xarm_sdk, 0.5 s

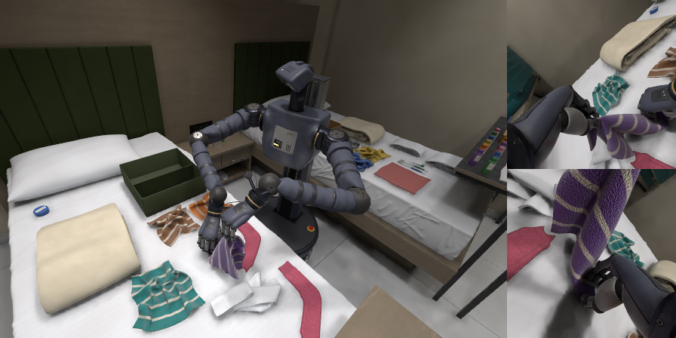R 604 -1 593, 0 0 -100, 91 41 0, 31, tips 15 24 124, 21 70 125, 4 70 125, -13 70 122, -28 73 109. L 646 120 802, 13 -5 -99, -90 41 -14, 0, tips 14 -37 125, 22 -50 126, 3 -48 126, -12 -47 121, -28 -49 109. Base. Camera 1055 478 1437, -68 -47 -56, -60 79 7
right.set_servo_cartesian([604.0, -0.6, 593.2, 179.9, -0.2, 114.4])
right.set_gripper_position(279)
right.move_thumb(14.6, 23.6, 124.4)
right.move_index(20.8, 69.7, 125.4)
right.move_middle(3.8, 70.4, 125.0)
right.move_ring(-12.9, 70.2, 122.0)
right.move_little(-27.8, 72.6, 108.9)
left.set_servo_cartesian([646.2, 119.7, 802.2, -172.0, 0.5, -114.4])
left.set_gripper_position(0)
left.move_thumb(14.2, -37.3, 125.2)
left.move_index(21.6, -50.5, 125.7)
left.move_middle(2.6, -48.4, 126.2)
left.move_ring(-12.2, -47.2, 121.3)
left.move_little(-28.1, -49.3, 109.3)
base.move(0.0, 0.0, 0.0)

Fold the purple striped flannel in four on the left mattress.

right.set_servo_cartesian([604.2, -0.6, 592.5, 179.9, -0.2, 114.4])
right.set_gripper_position(283)
right.move_thumb(14.5, 23.3, 124.3)
right.move_index(21.8, 70.7, 125.4)
right.move_middle(4.8, 70.4, 126.0)
right.move_ring(-12.8, 70.1, 121.7)
right.move_little(-27.8, 72.8, 108.9)
left.set_servo_cartesian([646.3, 119.7, 802.3, -172.0, 0.5, -114.4])
left.move_thumb(21.0, -81.5, 99.9)
left.move_index(18.5, -25.4, 112.7)
left.move_middle(5.3, -35.2, 118.8)
left.move_ring(-12.2, -47.1, 121.3)
left.move_little(-28.0, -49.3, 109.3)
base.move(0.1, 0.0, 0.0)
